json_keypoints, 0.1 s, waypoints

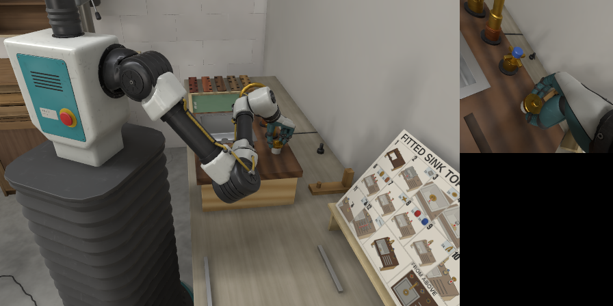R 416 -422 188, -1 1 -100, 86 -52 -1, 39, tips 15 19 124, 24 73 126, 6 73 125, -10 42 56, -22 42 51. Base. Camera -594 -624 786, 79 30 -54, 36 -93 1
{"arm": {"points": [417.2, -422.9, 308.2, 390.6, -406.6, 188.6, 441.2, -437.2, 187.8], "thumb": [15.5, 18.6, 124.5], "index": [23.7, 72.7, 125.6], "middle": [6.2, 72.7, 125.4], "ring": [-10.1, 42.1, 56.2], "little": [-22.0, 42.0, 51.0]}, "base": [0.0, 0.0, 0.000]}

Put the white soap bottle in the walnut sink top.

{"arm": {"points": [417.3, -423.3, 288.3, 397.2, -411.0, 168.5, 435.2, -434.1, 168.0], "thumb": [16.2, 33.0, 122.3], "index": [22.7, 65.4, 124.3], "middle": [6.2, 65.6, 123.4], "ring": [-9.7, 40.9, 57.2], "little": [-21.7, 42.0, 50.9]}, "base": [-0.1, 0.6, -0.001]}
